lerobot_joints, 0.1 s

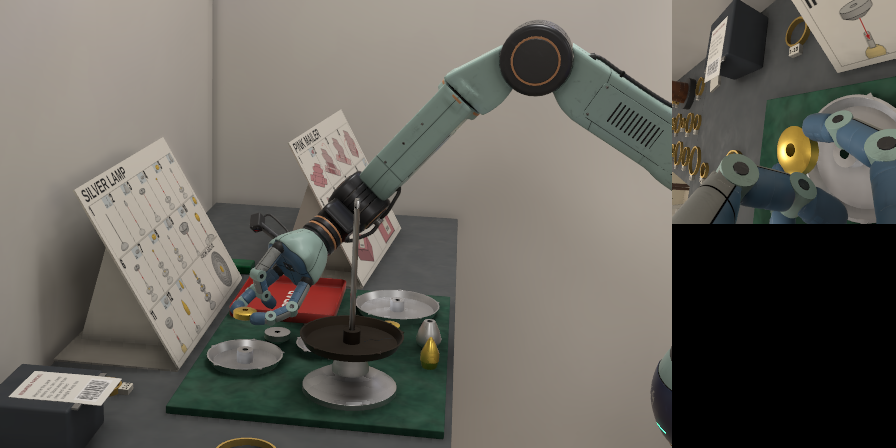R joints 6 44 88 96 46 48, 684 101 102, 57 65 -50, -33 -37 -87, 36, tips 0 28 102, 22 11 147, -22 12 146. Torso joints 270. Base. Camera 406 1402 601, 11 -96 -27, -99 -12 4
{"j1.pos": 6.3, "j2.pos": 43.8, "j3.pos": 87.9, "j4.pos": 95.6, "j5.pos": 46.1, "j6.pos": 47.6, "grip.pos": 25, "thumb_x.pos": 0.0, "thumb_y.pos": 28.2, "thumb_z.pos": 102.5, "index_x.pos": 21.8, "index_y.pos": 10.7, "index_z.pos": 146.7, "middle_x.pos": -22.4, "middle_y.pos": 11.7, "middle_z.pos": 146.1, "t1.pos": 270.4, "forward.pos": 0.0, "left.pos": 0.0, "turn_left.pos": 0.0}

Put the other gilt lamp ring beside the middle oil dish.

{"j1.pos": 6.3, "j2.pos": 46.7, "j3.pos": 87.3, "j4.pos": 98.0, "j5.pos": 46.2, "j6.pos": 44.4, "grip.pos": 15, "thumb_x.pos": 0.0, "thumb_y.pos": 28.1, "thumb_z.pos": 101.9, "index_x.pos": 12.3, "index_y.pos": 9.7, "index_z.pos": 143.5, "middle_x.pos": -13.8, "middle_y.pos": 10.5, "middle_z.pos": 143.4, "t1.pos": 270.4, "forward.pos": 0.0, "left.pos": 0.0, "turn_left.pos": 0.0}
